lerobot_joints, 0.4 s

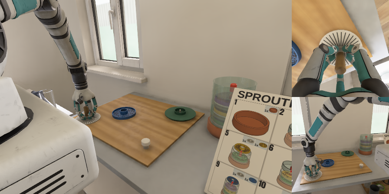R joints -52 67 68 0 45 -38, 463 519 31, 0 0 -100, 0 100 0, 28, tips 0 -21 148, 21 -7 148, 14 19 148, -13 18 148, -21 -7 148. Torso joints 734. Base. Camera 81 -272 434, 67 64 -36, 67 -74 -6
{"j1.pos": -52.1, "j2.pos": 67.1, "j3.pos": 67.9, "j4.pos": 0.0, "j5.pos": 44.9, "j6.pos": -37.8, "grip.pos": 18, "thumb_x.pos": 0.0, "thumb_y.pos": -21.2, "thumb_z.pos": 148.0, "index_x.pos": 20.7, "index_y.pos": -6.8, "index_z.pos": 147.8, "middle_x.pos": 13.7, "middle_y.pos": 18.7, "middle_z.pos": 147.9, "ring_x.pos": -13.4, "ring_y.pos": 17.9, "ring_z.pos": 148.1, "little_x.pos": -20.6, "little_y.pos": -6.6, "little_z.pos": 147.5, "t1.pos": 733.8, "forward.pos": 0.0, "left.pos": 0.0, "turn_left.pos": 0.0}

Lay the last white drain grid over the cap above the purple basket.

{"j1.pos": -52.2, "j2.pos": 60.1, "j3.pos": 71.6, "j4.pos": -0.1, "j5.pos": 48.2, "j6.pos": -37.7, "grip.pos": 8, "thumb_x.pos": 0.0, "thumb_y.pos": -11.6, "thumb_z.pos": 143.2, "index_x.pos": 10.3, "index_y.pos": -3.6, "index_z.pos": 142.1, "middle_x.pos": 6.6, "middle_y.pos": 9.5, "middle_z.pos": 141.8, "ring_x.pos": -5.5, "ring_y.pos": 7.1, "ring_z.pos": 141.4, "little_x.pos": -9.6, "little_y.pos": -3.6, "little_z.pos": 142.2, "t1.pos": 733.8, "forward.pos": 0.0, "left.pos": 0.0, "turn_left.pos": 0.0}
